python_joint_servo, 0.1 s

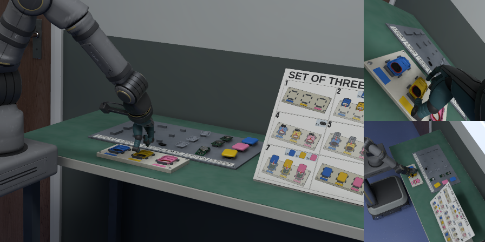R joints 106 25 48 126 37 28 -101, 317 -262 24, 0 0 -100, 99 10 0, 31, tips 13 9 91, 13 70 92, 6 37 62. Torso joints 485. Base. Camera -993 -1041 503, 86 44 -25, 47 -88 6
arm.servo_j([1.854, 0.430, 0.835, 2.196, 0.646, 0.484, -1.758])
arm.gripper.move(0.031)
arm.move_thumb(0.013, 0.009, 0.091)
arm.move_index(0.013, 0.070, 0.092)
arm.move_middle(0.006, 0.037, 0.062)
torso.move(0.485)
base.move(0.000, 0.000, 0.000)

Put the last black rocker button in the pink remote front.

arm.servo_j([1.851, 0.419, 0.838, 2.193, 0.648, 0.492, -1.749])
arm.gripper.move(0.026)
arm.move_thumb(0.013, 0.014, 0.090)
arm.move_index(0.014, 0.064, 0.092)
arm.move_middle(0.006, 0.037, 0.061)
